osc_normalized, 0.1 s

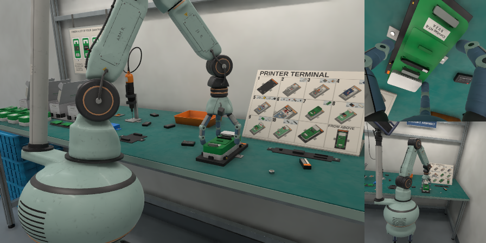R 287 -232 858, -1 -1 -100, 1 100 -1, 114, tips 0 -65 146, 56 33 147, -56 32 147. Base. Camera -577 -651 1172, 81 54 -25, 55 -84 -4

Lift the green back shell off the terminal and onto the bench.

[0.000, 0.000, -0.014, 0.000, 0.000, 0.000, -0.60, 0.000, 0.000, 0.000, 0.000, 0.000, 0.000, 0.000, 0.000, 0.000, 0.000, 0.000, 0.000]
